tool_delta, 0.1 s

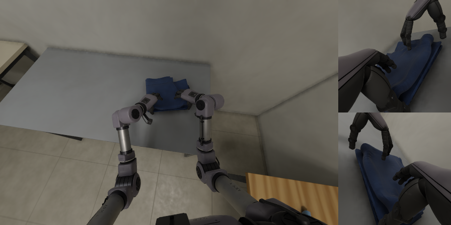R 82 617 342, -19 97 17, -73 -25 64, 90, tips 15 -6 124, 25 100 125, 5 99 125, -15 99 122, -38 95 107. L -78 615 319, 18 96 23, -45 28 -85, 86, tips 15 4 124, 25 -97 125, 5 -96 125, -15 -96 122, -38 -95 107. Base. Head -8 66. Camera 689, 0 91 41, 100 0 0

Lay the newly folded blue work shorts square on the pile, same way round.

R501500497500500500499t500500500i500500500m500500500r500500500l500502499 L501500498500500500499t500500500i500500500m500499500r500499500l500500500
